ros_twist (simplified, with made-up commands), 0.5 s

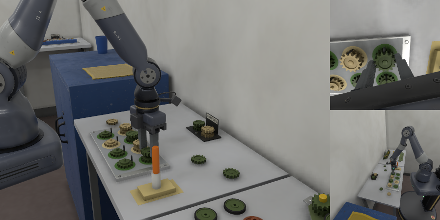R 370 -185 845, -1 0 -100, -4 -100 0, 42. Base. Camera -113 -849 1275, 59 72 -36, 77 -64 -1

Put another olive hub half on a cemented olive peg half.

twist: {linear: {x: 0.001, y: 0.000, z: -0.011}, angular: {x: 0.00, y: 0.00, z: 0.00}}
gripper: {position: 0.054}
cmd_vel: {linear: {x: 0.000, y: 0.000}, angular: {z: 0.000}}
